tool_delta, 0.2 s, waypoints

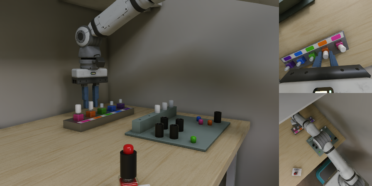R -166 157 803, 0 100 0, -78 0 -62, 23. Camera 225, 0 14 99, 100 -1 0

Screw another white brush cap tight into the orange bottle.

R500501501500500500496
